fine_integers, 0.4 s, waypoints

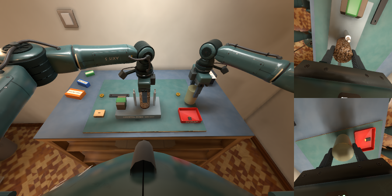R 522 -248 109, 0 1 -100, -100 1 0, 59. L 484 0 117, 0 0 -100, 100 -1 0, 50. Base. Head -1 46. Camera 109 -2 493, 69 -2 -72, -2 -100 0
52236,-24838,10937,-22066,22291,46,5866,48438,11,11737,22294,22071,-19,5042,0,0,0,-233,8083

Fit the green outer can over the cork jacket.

52249,-24843,13341,-22064,22284,30,5271,48436,15,11536,22278,22066,-21,6642,0,2,1,-239,8083
